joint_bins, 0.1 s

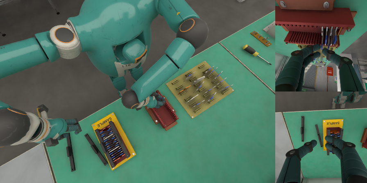R joints 80 104 -53 117 112 -98 -54, 341 -389 236, 0 0 -100, 0 100 0, 21, tips 0 -20 145, 12 18 147, -12 18 147. L joints 118 10 -105 84 -74 99 -93, 385 17 88, 10 64 -76, -99 7 -7, 4, tips 0 11 145, 12 -10 146, -12 -9 146. Torso joints 481. Base. Camera 500 -175 713, -32 17 -93, 53 85 -3

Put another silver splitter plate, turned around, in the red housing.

128 128 128 128 128 128 128 44 128 128 128 128 128 128 128 128 128 130 130 130 129 129 130 127 18 128 128 128 128 128 128 128 127 128 128 128 128 128
